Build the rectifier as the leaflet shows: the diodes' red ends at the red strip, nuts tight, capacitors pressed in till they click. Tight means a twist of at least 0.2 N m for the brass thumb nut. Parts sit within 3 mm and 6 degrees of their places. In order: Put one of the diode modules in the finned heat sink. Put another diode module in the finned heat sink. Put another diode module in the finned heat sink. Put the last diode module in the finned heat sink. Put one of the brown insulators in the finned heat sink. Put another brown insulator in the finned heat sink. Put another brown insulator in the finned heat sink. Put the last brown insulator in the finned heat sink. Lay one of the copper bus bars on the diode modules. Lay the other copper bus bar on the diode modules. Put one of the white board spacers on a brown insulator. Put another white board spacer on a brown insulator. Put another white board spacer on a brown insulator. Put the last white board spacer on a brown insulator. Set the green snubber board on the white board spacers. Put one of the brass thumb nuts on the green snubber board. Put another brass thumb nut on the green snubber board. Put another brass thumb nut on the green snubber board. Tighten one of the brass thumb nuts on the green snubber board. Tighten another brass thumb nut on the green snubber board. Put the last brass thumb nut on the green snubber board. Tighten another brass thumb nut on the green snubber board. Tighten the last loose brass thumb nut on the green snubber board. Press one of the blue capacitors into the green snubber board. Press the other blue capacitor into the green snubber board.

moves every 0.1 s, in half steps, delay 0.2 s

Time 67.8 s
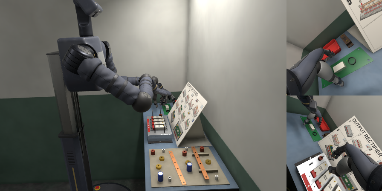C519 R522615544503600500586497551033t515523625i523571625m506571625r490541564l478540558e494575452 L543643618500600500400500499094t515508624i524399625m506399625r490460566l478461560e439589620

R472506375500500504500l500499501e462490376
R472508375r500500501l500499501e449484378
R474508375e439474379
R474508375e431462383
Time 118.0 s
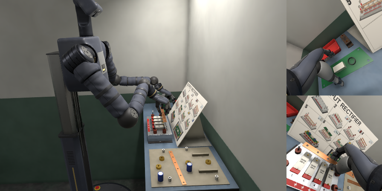C519 R525621525505600499600495501013t515532624i524561625m506560625r490543556l478541551e478591448 L543643618500600500400500499094t515508624i524399625m506399625r490460566l478461560e439589620

R500508504
hold
hold
hold
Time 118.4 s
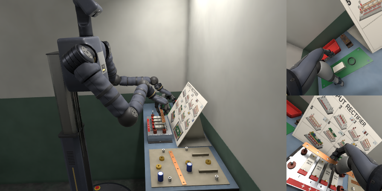C519 R525624529505600500600495501013t515532624i524561625m506560625r490543556l478541551e477592451 L543643618500600500400500499094t515508624i524399625m506399625r490460566l478461560e439589620

hold
hold
hold
R500504498502500502500
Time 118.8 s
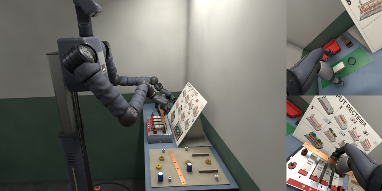C519 R525624529505600500600495501013t515532624i524561625m506560625r490543556l478541551e477592451 L543643618500600500400500499094t515508624i524399625m506399625r490460566l478461560e439589620

R500508498504498502500
R500510498504498502500
R502508496504498502500
hold
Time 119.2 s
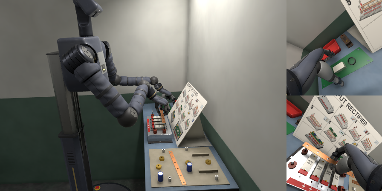C519 R525625529503600502600497502013t515532624i524561625m506560625r490543556l478541551e477592450 L543643618500600500400500499094t515508624i524399625m506399625r490460566l478461560e439589620

R500502500
hold
hold
R500502500
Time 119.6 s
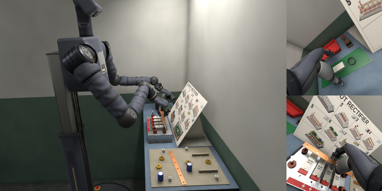C519 R525626528502600503600497503013t515532624i524561625m506560625r490543556l478541551e476592449 L543643618500600500400500499094t515508624i524399625m506399625r490460566l478461560e439589620

R500506500
R498508502
hold
R500502500
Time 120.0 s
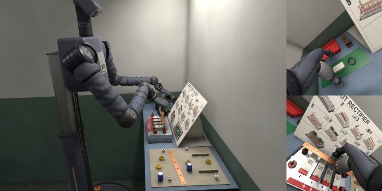C519 R525627529502600503600497503013t515532624i524561625m506560625r490543556l478541551e476593449 L543643618500600500400500499094t515508624i524399625m506399625r490460566l478461560e439589620

hold
hold
hold
R500512500
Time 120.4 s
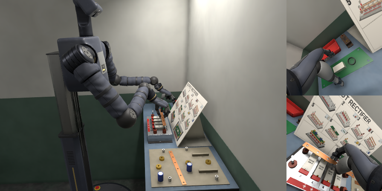C519 R525628529502600503600497503013t515532624i524561625m506560625r490543556l478541551e476593449 L543643618500600500400500499094t515508624i524399625m506399625r490460566l478461560e439589620

R500526500
R498530500
R498528498
R500516498
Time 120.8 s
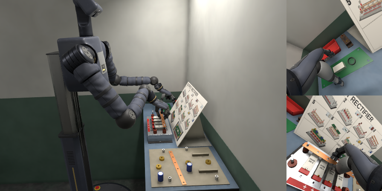C519 R525633529502600503600498503013t515532624i524561625m506560625r490543556l478541551e474594449 L543643618500600500400500499094t515508624i524399625m506399625r490460566l478461560e439589620

R500504500
hold
hold
Rt500506498i500498499m500497499 Lt500492500i500508500m500508500
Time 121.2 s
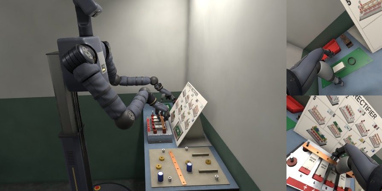C519 R525635529503600503600497503013t515532624i524561625m506560625r490543556l478541551e474594449 L543643618500600500400500499094t515508624i524399625m506399625r490460566l478461560e439589620

R500498500t500501500i500500501m500499500 Lt500488500i500512500m500512500
Rt500499500i500502500m500502500 Lt500489500i500511500m500512500
Rt500497500i500503500m500503500 Lt500490500i500511500m500512500
Rt500496500i500504500m500504500 Lt500488500i500511500m500512500
R500496500t500493500i500508500m500508500r500499502l500499501 Lt500489500i500511500m500512500
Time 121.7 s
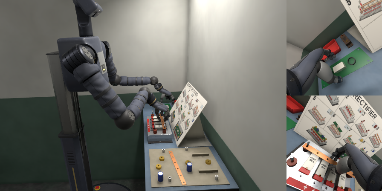C519 R525634529502600503600497503017t515530625i524562626m506562625r490543556l478541551e474594449 L543643618500600500400500499070t515496625i524411626m506412626r490460566l478461560e439589620

R500484500t500492500i500508500m500509500r500497503l501497503 Lt500490500i500510500m501507500
R500468496i500506500m500507500r500498506l501499505e512490495 Lt500492500i500505500m501505500
R499460474500504500500i500503500r500499504l501499504e513490479 Lt500498500i500504500m500504500
R500464446500506502500 Lt500497500
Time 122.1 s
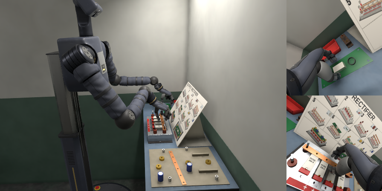C519 R525632529503600503600497503033t515523625i524571626m507570625r490541558l478539553e474594449 L543643618500600500400500499043t515483625i524425626m506424626r490460566l478461560e439589620

R504488412498510502500r500500502l500500502 Lt500497499i500504499m500503499
R505514384498514502500r500500502l500500502 Lt500498500i500501500m500500499
R506526374498516502500r500500502e464490402 Lt500499500i500499500m500499500
R510528374500516502500r500500502l500500502e464482404
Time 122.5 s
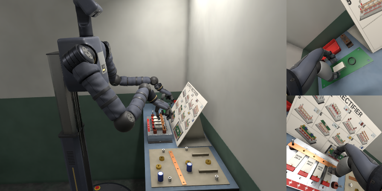C519 R526628510502600502600498495037t515521624i524572626m507573625r490540563l479539557e472593435 L543643618500600500400500499035t515479624i524429625m506429625r490460566l478461560e439589620

R520528377500516500500r500500502e466478412
R527528379498514500500r500500502
R537526382498514502500
R543526384498514502500
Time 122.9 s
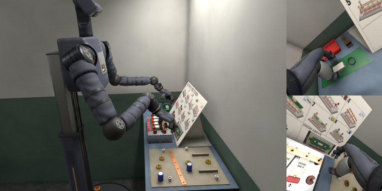C519 R530634483502600501599499483037t515521624i524572626m507573625r490540565l478539559e464588415 L543643618500600500400500499036t515479625i524427625m506427625r490460566l478461560e439589620

R549526384498514502500
R553524388500514500500e494470462
R548524402500514500500e499474472
R540522420500510500500
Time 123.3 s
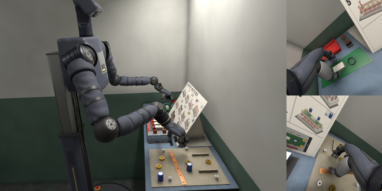C519 R539639460500600500597500474037t515521624i524572626m507573625r490540566l478539559e461584407 L543643618500600500400500499036t515479625i524427625m506427625r490460566l478461560e439589620

R526518447498506500500
R515514469498504500500
R507508486
R502504494
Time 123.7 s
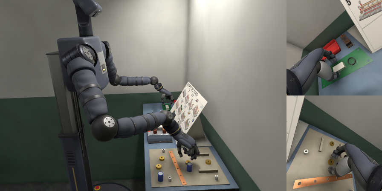C519 R547644444499600500595501467037t515521624i524572626m507573625r490540566l478539559e461580403 L543643618500600500400500499036t515479625i524427625m506427625r490460566l478461560e439589620

hold
R500502498500502500500
R500500500
hold
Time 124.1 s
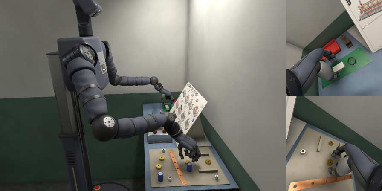C519 R547645443500600500594500467037t515521624i524572626m507573625r490540566l478539559e461580402 L543643618500600500400500499036t515479625i524427625m506427625r490460566l478461560e439589620

hold
hold
R500512500t500506500i500494500m500495500
R500522500
R500526500t500505500i500494500m500495500
